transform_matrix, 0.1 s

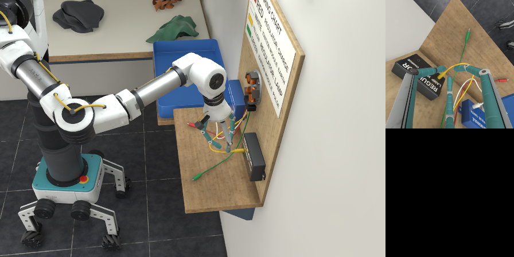R 706 -312 979, 24 0 -97, -37 92 -9, 25, tips 0 -19 200, 16 10 200, -17 10 200. Base. Camera 605 -1172 1944, 0 69 -72, 100 4 3
matrix: -0.896 -0.373 0.240 0.706 -0.384 0.924 0.004 -0.312 -0.223 -0.088 -0.971 0.979; gripper: 0.025; thumb: 0.000 -0.019 0.200; index: 0.016 0.010 0.200; middle: -0.017 0.010 0.200
base: 0.000 0.000 0.000

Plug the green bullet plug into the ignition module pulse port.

matrix: -0.828 -0.358 0.432 0.664 -0.416 0.908 -0.045 -0.325 -0.376 -0.217 -0.901 0.976; gripper: 0.026; index: 0.017 0.010 0.199
